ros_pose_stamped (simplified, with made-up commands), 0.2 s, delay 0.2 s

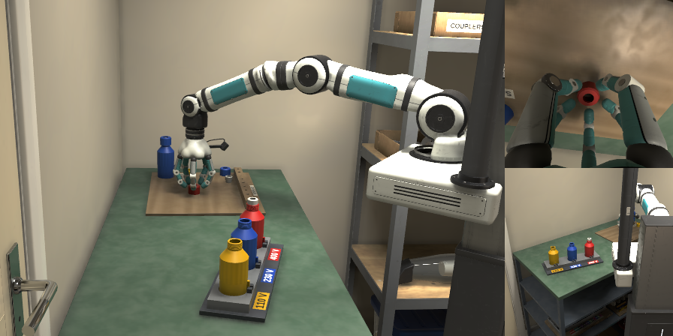R 793 65 43, 0 0 -100, 2 100 0, 46, tips 0 -31 146, 30 -9 146, 18 25 147, -18 25 146, -30 -10 146. Base. Camera -265 1391 581, 51 -81 -27, -84 -55 4
pose: {position: {x: 0.7925, y: 0.0647, z: 0.0432}, orientation: {x: -0.012, y: -1.000, z: 0.000, w: 0.002}}
gripper: {position: 0.0461}
thumb: {thumb_x: 0.0000, thumb_y: -0.0311, thumb_z: 0.1464}
index: {index_x: 0.0297, index_y: -0.0095, index_z: 0.1461}
middle: {middle_x: 0.0182, middle_y: 0.0253, middle_z: 0.1465}
ring: {ring_x: -0.0180, ring_y: 0.0251, ring_z: 0.1465}
little: {little_x: -0.0298, little_y: -0.0098, little_z: 0.1464}
base: {forward: 0.0000, left: 0.0000, turn_left: 0.000}

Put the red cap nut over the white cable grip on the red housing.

pose: {position: {x: 0.7929, y: 0.0641, z: 0.0299}, orientation: {x: -0.008, y: -1.000, z: 0.000, w: 0.001}}
gripper: {position: 0.0217}
thumb: {thumb_x: 0.0000, thumb_y: -0.0218, thumb_z: 0.1465}
index: {index_x: 0.0227, index_y: -0.0077, index_z: 0.1463}
middle: {middle_x: 0.0130, middle_y: 0.0183, middle_z: 0.1467}
ring: {ring_x: -0.0131, ring_y: 0.0186, ring_z: 0.1466}
little: {little_x: -0.0212, little_y: -0.0074, little_z: 0.1466}
